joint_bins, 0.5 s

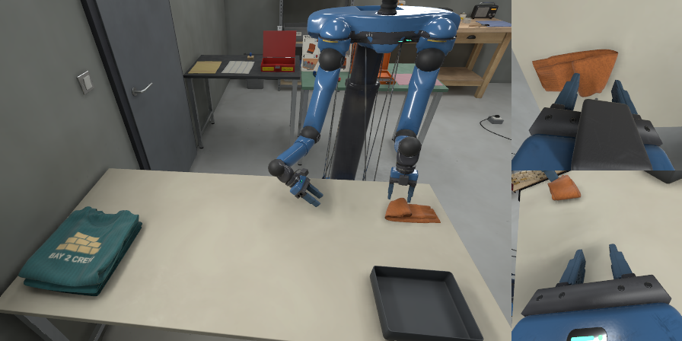R joints 29 20 78 59 -104 90, 553 -269 56, 26 81 -53, 95 -30 0, 45. L joints -21 20 101 -7 -110 -1, 549 60 86, 21 4 -98, -31 -94 -10, 62. Torso joints 597. Base. Camera 1444 -433 907, -78 -9 -62, -9 100 -3

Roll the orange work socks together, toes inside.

128 128 128 128 128 128 123 112 130 118 99 131 126 178 128 128 128 128
